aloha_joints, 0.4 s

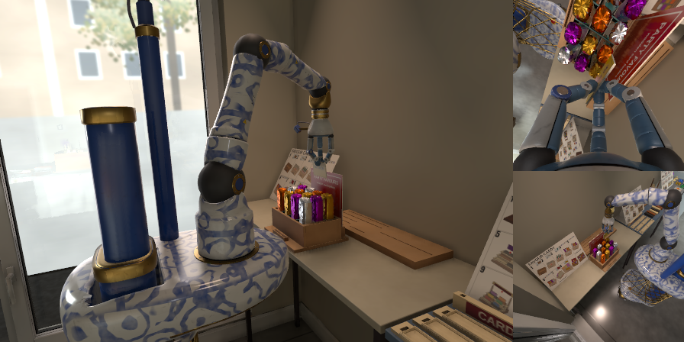R joints -32 19 -8 91 3 70 24, 473 203 281, 0 0 -100, 100 0 0, 0, tips 0 -10 146, 6 4 146, -5 4 146. Torso joints 539. Base. Camera -127 -691 449, 37 91 -18, 92 -38 -5
[-0.567, 0.329, -0.142, 1.586, 0.051, 1.228, 0.419, 0.00, 0.000, -0.010, 0.146, 0.006, 0.004, 0.146, -0.005, 0.004, 0.146, 0.539, 0.000, 0.000, 0.000]

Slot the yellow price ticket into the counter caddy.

[-0.764, 0.104, -0.083, 2.016, -0.116, 0.900, 0.753, 0.00, 0.000, 0.001, 0.141, -0.006, -0.004, 0.138, 0.007, -0.004, 0.138, 0.539, 0.000, 0.000, 0.000]
